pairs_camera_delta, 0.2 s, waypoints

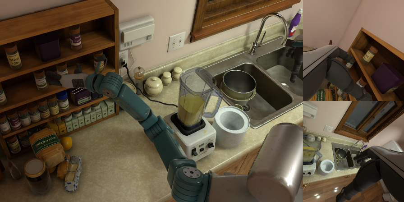R 427 -107 985, -7 67 74, 22 -71 67, 96, tips 15 -12 123, 21 106 124, 4 106 125. L -328 -114 1203, -52 -43 74, 85 -35 39, 96, tips 15 12 123, 21 -102 125, 4 -106 125. Camera 1391, 7 -67 -74

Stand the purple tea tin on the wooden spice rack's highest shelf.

R: position x=+0 y=+0 z=+0 | L: position x=+7 y=+8 z=-7 rotation rx=-0.2 ry=+0.1 rz=-0.2 grip=-1 thumb thumb_x=+0 thumb_y=+1 thumb_z=+0 index index_x=+0 index_y=-5 index_z=-2 middle middle_x=+0 middle_y=+0 middle_z=+0
